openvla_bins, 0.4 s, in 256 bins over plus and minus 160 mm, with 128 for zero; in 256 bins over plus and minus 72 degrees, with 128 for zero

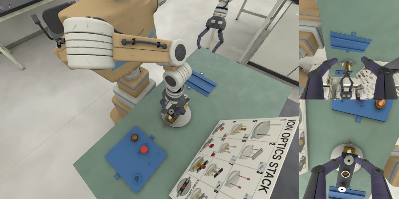R 97 52 610, 6 54 84, -84 -43 34, 26, tips 0 -22 145, 0 21 146. L 309 -279 735, -18 84 51, 89 36 -27, 60, tips 0 39 146, 0 -38 146. Base. Camera 663, -5 -53 -85

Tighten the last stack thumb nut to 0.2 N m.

127 128 128 123 79 51 59 128 127 129 128 130 129 128 128 128 128 128 128 122 128 128 128 128 128 128 128 128 128
